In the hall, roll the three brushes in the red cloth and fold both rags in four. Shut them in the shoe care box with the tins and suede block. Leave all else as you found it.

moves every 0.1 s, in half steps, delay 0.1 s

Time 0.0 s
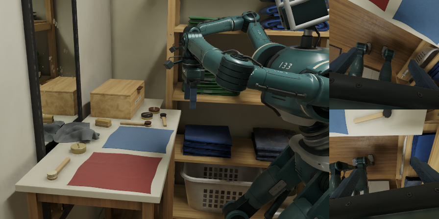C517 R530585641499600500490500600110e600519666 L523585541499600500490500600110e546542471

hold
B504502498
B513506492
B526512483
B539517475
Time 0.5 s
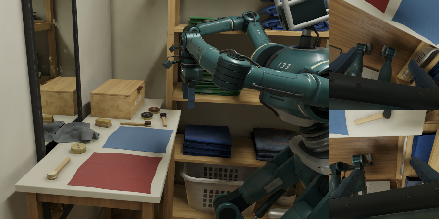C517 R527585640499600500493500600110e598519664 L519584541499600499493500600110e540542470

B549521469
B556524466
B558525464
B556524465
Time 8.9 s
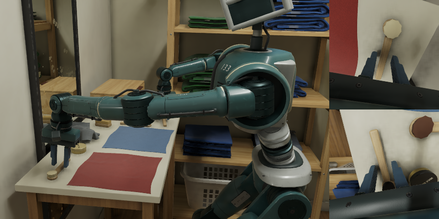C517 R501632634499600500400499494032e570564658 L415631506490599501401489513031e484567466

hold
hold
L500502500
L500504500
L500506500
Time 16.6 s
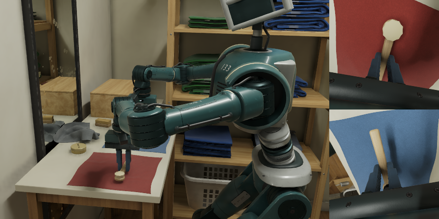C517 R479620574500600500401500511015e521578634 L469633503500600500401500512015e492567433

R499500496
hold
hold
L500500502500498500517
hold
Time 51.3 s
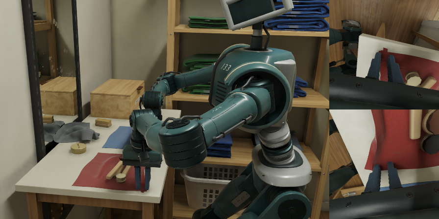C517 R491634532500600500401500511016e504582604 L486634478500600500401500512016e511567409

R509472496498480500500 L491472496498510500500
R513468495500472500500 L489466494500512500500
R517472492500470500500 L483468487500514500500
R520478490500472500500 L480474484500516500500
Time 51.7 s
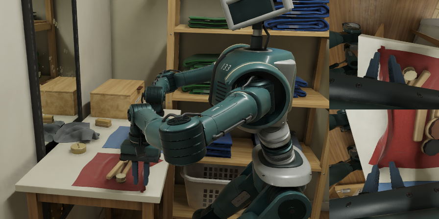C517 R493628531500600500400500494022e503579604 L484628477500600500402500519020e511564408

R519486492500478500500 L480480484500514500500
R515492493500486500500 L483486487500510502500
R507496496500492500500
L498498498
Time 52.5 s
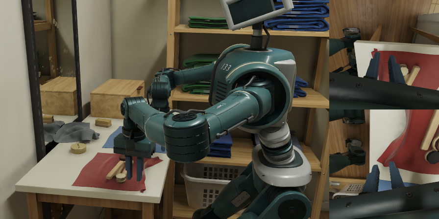C517 R497625529500600500402500480022e502577603 L480624474499600500404499528020e512563407

L511504514500494498492
L521508522500490498500
L526508527499488496497
L529508531499486494500e478500521
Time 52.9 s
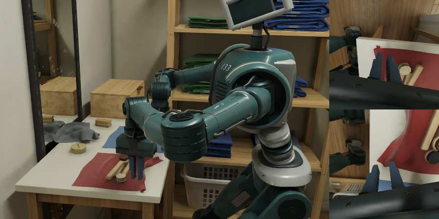C517 R497625529500600500402500480022e502577603 L483625478501600499403501523007e510564409

L529510533499486494494
L527512531499488496500
L522516528499490494500
L517524523500494492500
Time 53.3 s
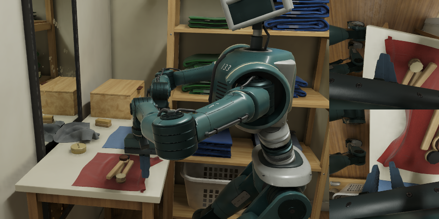C517 R497625529500600500402500480022e502577603 L489627484505600499401505514000e505565414

L510530518500496492500
L501528512499498494500
L491518508499500496500
L483510506
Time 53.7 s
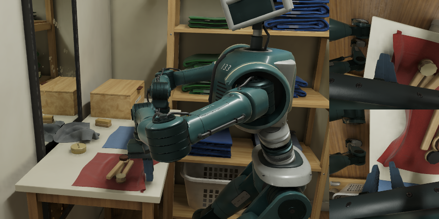C517 R497625529500600500402500480022e502577603 L490633488510599498401510511000e503568417

L480504504
L484500501
L488500501
hold
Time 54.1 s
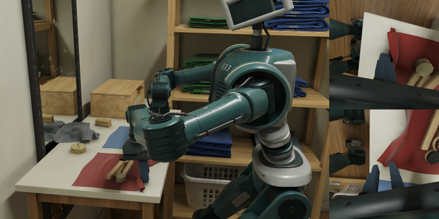C517 R497625529500600500402500480022e502577603 L487634488511599498401511511000e502568418

hold
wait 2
L500502500
hold
L500504500
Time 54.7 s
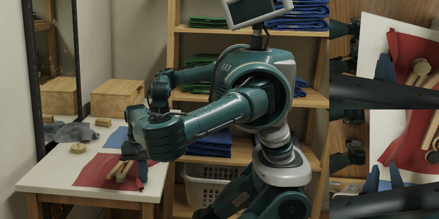C517 R497625529500600500402500480022e502577603 L487634488510599498401511511000e502568418

hold
L500504500
L502504500
L506502499
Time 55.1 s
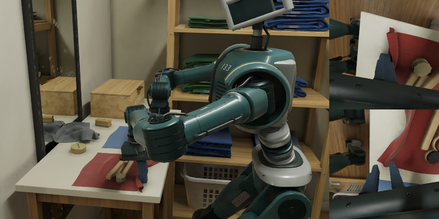C517 R497625529500600500402500480022e502577603 L487634488510599498401510511000e502568418

L510502498
L514502497
L516502499
L518502498
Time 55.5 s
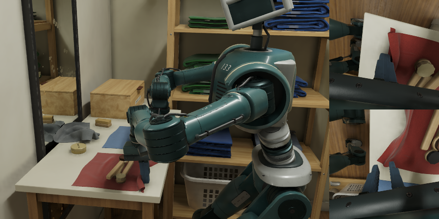C517 R497625529500600500402500480022e502578603 L489634488510599499401510511000e502568417

L518502498
L518500496
L518500496
L518502498
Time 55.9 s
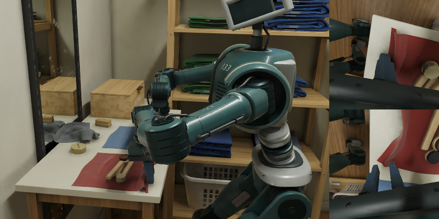C517 R497625529500600500402500480022e502578603 L493634488510599499401510511000e503569416

L516502499
L514502499
L510502498
L508502498
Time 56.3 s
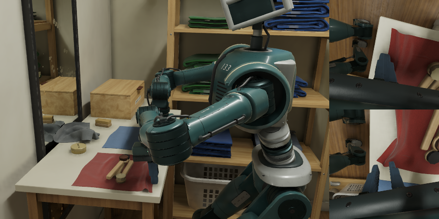C517 R497625529500600500402500480022e502577603 L495634487510599499401510511000e504569416

L506502499
hold
hold
hold
L500496498500506502510
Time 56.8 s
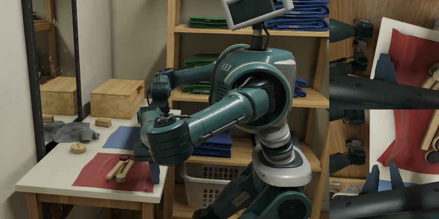C517 R497625529500600500402500480022e502577603 L496634487510599499401510511000e504569415

L499488496501512506500
L497478495502520510500
L494474493505526513504
L494478489504530511500
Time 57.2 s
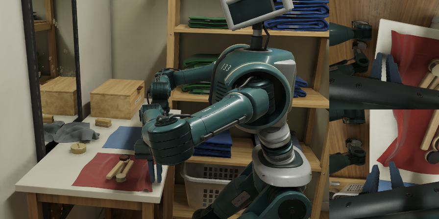C517 R497625529500600500402500480022e502577603 L496631486505600499403505522012e506567413

L492484483501532506500
L492490479500532502500
L491494477500532500504
L491498475500532500500
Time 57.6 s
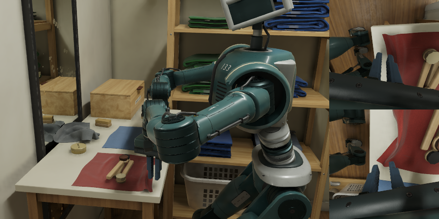C517 R497625529500600500402500480022e502577603 L494628483501600500410501544015e509565410

L491498475500534500500
L491496477500534500500
L491496477500532500500
L492498481500526500500
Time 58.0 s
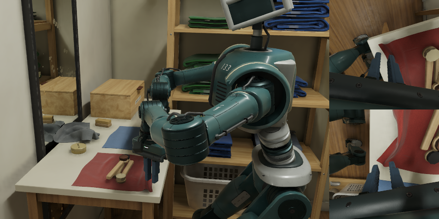C517 R497625529500600500402500480022e502577603 L492627478501600500423501564016e513564406

L495498487500518500503
L498498492
L499500496500502500500
L500500500
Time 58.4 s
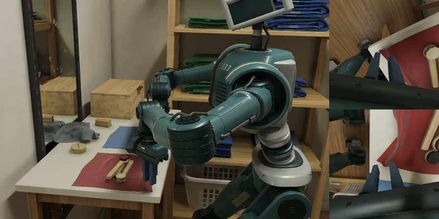C517 R497625529500600500402500480022e502577603 L491627475501600500431501572019e515563405

hold
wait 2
R500504500 L500504500
R500510500 L498508500
R500518500500498500500 L498514502
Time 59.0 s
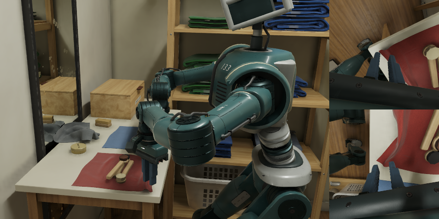C517 R497626529500600500402500480022e502578603 L491628475501600500431501572019e515564405

R500524498500496500500 L498518502500498502503
R500526498500496500500 L498522502
R500526498 L498520500
R500520498500498500500 L498516500
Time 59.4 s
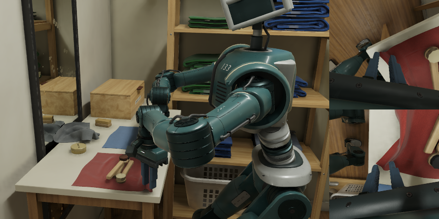C517 R497631529500600500403500478022e503580603 L491631476500600500430500572022e514565406

R498514498500498500500 L498510500
L498506500500500502497
R500502500 L500502500500500502509
hold
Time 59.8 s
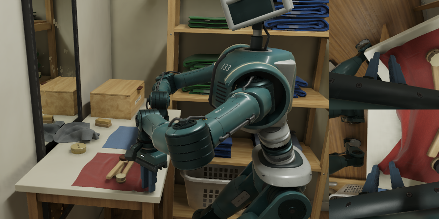C517 R496633528500600500403500477022e503581602 L490633476499600500430500572019e514566406

hold
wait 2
R500502500 L500502500
R500506500 L500506500
R500508500 L500508500
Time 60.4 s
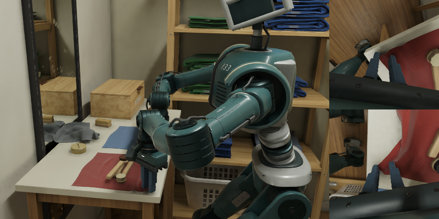C517 R497634528500600500403500477022e503581602 L491634476499600500430500572021e514566406

R500508500 L500506500
R500506500 L500506500
R500506500500500500497 L500506500
hold
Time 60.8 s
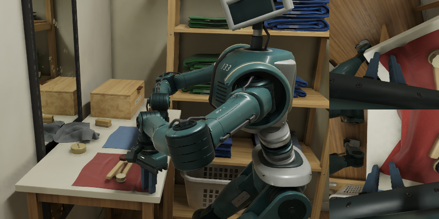C517 R497635528499600500403499477021e504582602 L491634476499600500430499572021e514566406

hold
hold
hold
R500506502502500498497 L500504500502498498496
hold
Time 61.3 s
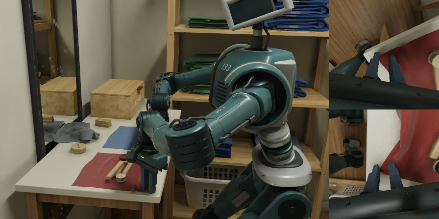C517 R496635528499600499403499477017e504582602 L491634476500600500430500571020e514566406

R502504502 L500504500500500500500
hold
R500504502500500500496 L500506500500500500496
hold
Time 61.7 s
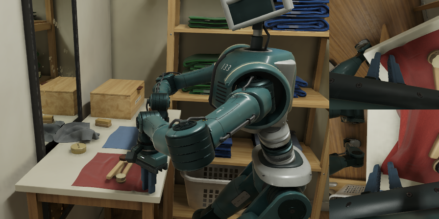C517 R497635528500600499403499477013e504582602 L491634476499600500430499571013e514566406

R500506502 L500504500
hold
R500506502502500498497 L500504500500500500497
L500504500500500500506
R502504502
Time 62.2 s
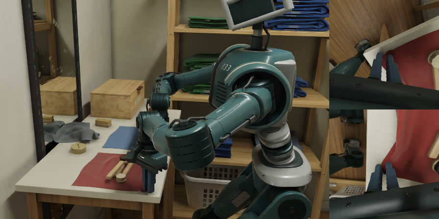C517 R496635528500600499403500477010e504582602 L491634476499600500430499571010e514566406

L500506500
R500506502502500500497 L500506500500500500506
R500506500 L500504500
R500506500500500500504
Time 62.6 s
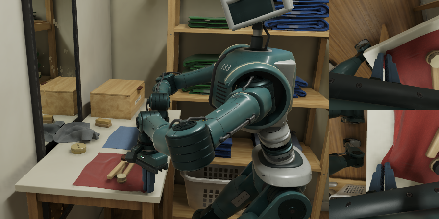C517 R497635528500600500403500477005e504582602 L491634476499600500430499571006e514567406

hold
R500504502500500500497 L500506498500500498507
hold
hold
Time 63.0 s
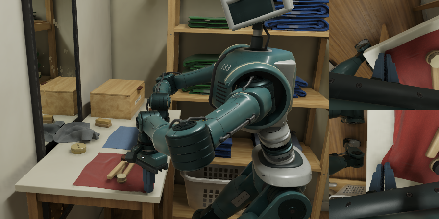C517 R497634528499600499403499477002e504582602 L490634476500600500430500572003e514567406

R500506502502500498505 L500504500
L500504500500500500490
hold
R500504500500500500495 L502506498
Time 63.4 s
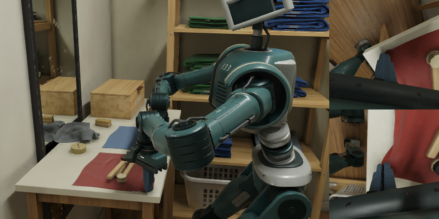C517 R497635528500600500403500477003e504582602 L490634476499600500430499572000e514567406

hold
R500506500
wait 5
L500500498
L502496498500500498510
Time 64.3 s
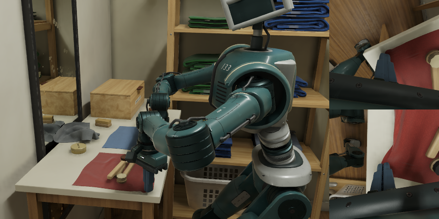C517 R497635528500600500403500477001e504582602 L491634476500600500430499572000e514566406

L500492500500500500509
L500490502500500500521
L498488502
L496488501500498498518
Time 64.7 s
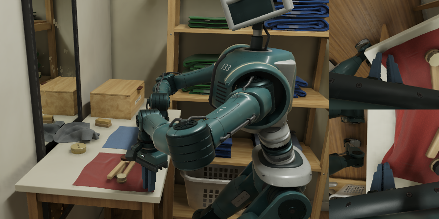C517 R497634528500600500403500477001e504582602 L491632476500600500430500571021e514566406

L496490501
L498494500
hold
hold
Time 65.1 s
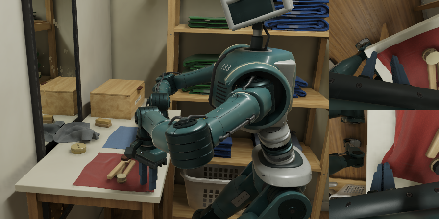C517 R497634528500600500403500477001e504582602 L490631476500600500429500571031e514565406

L500500500
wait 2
L498502502
L497506507
L498510511498502500500
L498512511
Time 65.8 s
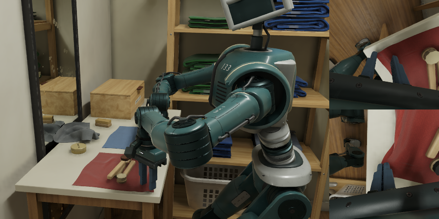C517 R497634528500600500403500477001e504582602 L490632477500600500430500571031e513566407

L498510509
L499508506
hold
hold
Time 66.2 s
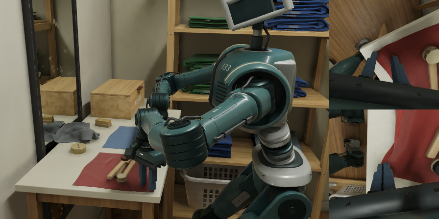C517 R497634528500600500403500477001e504582602 L490633479500600499430501571031e511567408

hold
L498502500
L498506500
L500510500
L500508500
L500506500
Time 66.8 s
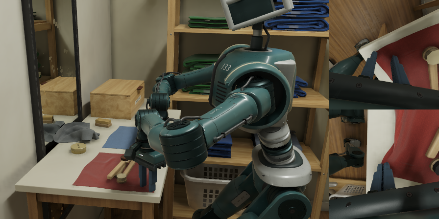C517 R497634528500600500403500477001e504582602 L490634479500600499430500572031e511567409

L500508500
hold
L500506500
hold
hold
L500506500500500500494
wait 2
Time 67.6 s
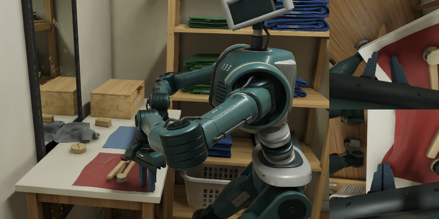C517 R497634528500600500403500477001e504582602 L490634479500600499430500572025e511567409

hold
L502506500500500500497
hold
hold
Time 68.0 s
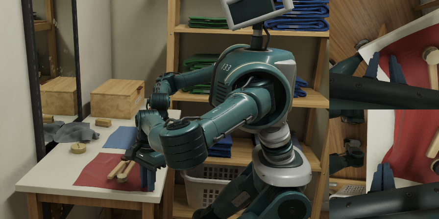C517 R497634528500600500403500477001e504582602 L490634479499600499430500572022e511567409

hold
L500506500502500498496
hold
hold
hold
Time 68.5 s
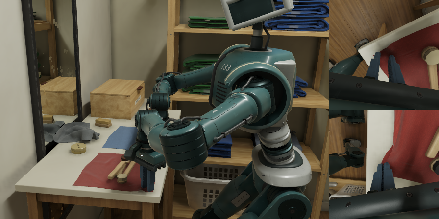C517 R497634528500600500403500477001e504582602 L490634479500600500430500572018e511567409

L502506500500500500496
hold
hold
hold
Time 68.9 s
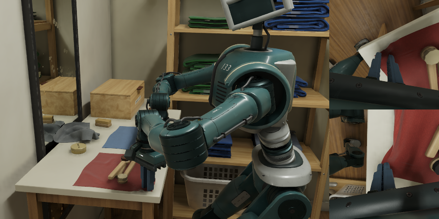C517 R497634528500600500403500477001e504582602 L490634479500600500430500572014e511567408

L500506498500498500496
hold
hold
L500506500
L500506500500500498497
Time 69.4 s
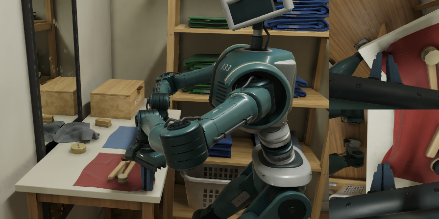C517 R497634528500600500403500477001e504582602 L490634479500600500430500571011e511567408

L500506500500500498505
L500506498500500500504
hold
L502506498500500500497
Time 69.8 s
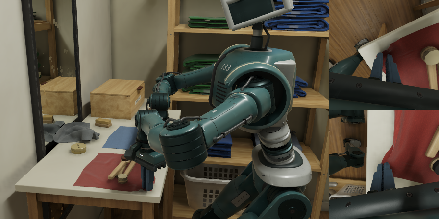C517 R497634528500600500403500477001e504582602 L490634479500600500430500571009e511567409

hold
hold
L500506500500500498506
hold
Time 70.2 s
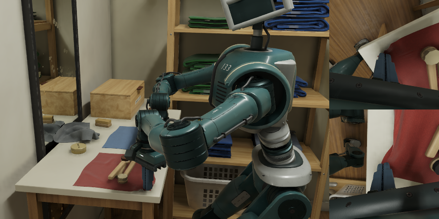C517 R497634528500600500403500477001e504582602 L490634479500600500430500571001e511567409

L502506498500500500495
L502506498
hold
hold
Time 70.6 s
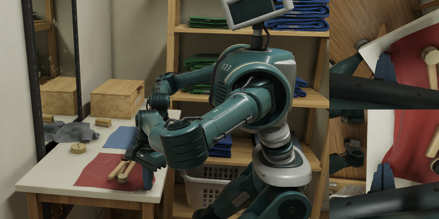C517 R497634528500600500403500477001e504582602 L490634479499600500430500571000e511567408

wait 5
L500502500
L502496500500502498500
L502492500500508498500
L500488500500518500510
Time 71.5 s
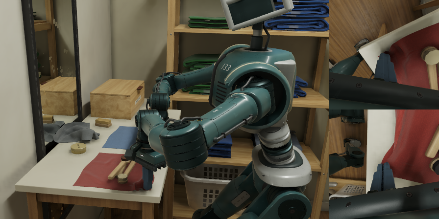C517 R497634528500600500403500477001e504582602 L490634479500600499431501572000e511567408

L500490500500528500508
L502492500500534500509
L502494500500536500500
L502494498500538500505
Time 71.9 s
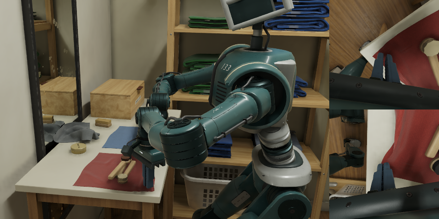C517 R497634528500600500403500477001e504582602 L490632479500600499447501585009e511566408

L500494500502538500500
L500496500502538500504
L502496500500538500500
L502494500500536500503
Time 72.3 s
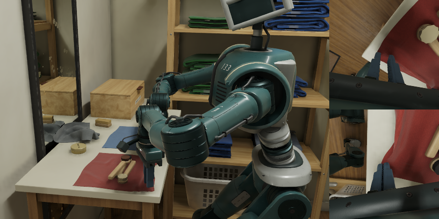C517 R497634528500600500403500477001e504582602 L490631479500600500473500596017e512566408

L502494500500536500500
L502494500500536500500
L502496500500532500500
L500496500500524500500
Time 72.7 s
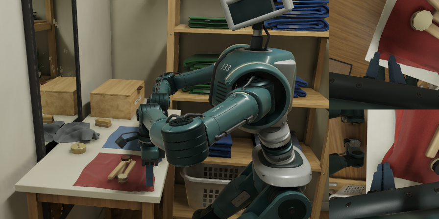C517 R497634528500600500403500477001e504582602 L491629479500600500499500600020e512565408

L500498500500514500500
L500500500500504500503
hold
hold
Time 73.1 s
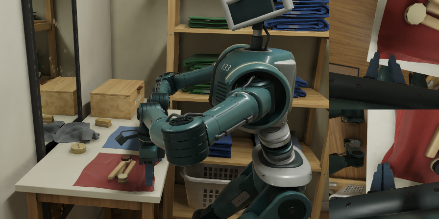C517 R497634528500600500403500477001e504582602 L491629479500600500508500600023e512565408

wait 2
L501504504
L502510508500498500507
L504514511500496500500e490498508
L505516513500496500508e490504508
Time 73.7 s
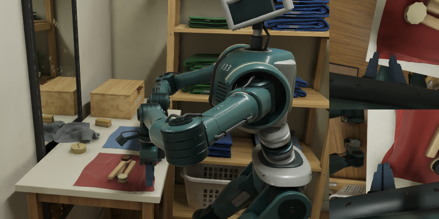C517 R497634528500600500403500477001e504582602 L492630480500600500506500600029e511565409

L504516511500496500500e491508508
L504514507e495508505
L501506506e497504503
L500502502
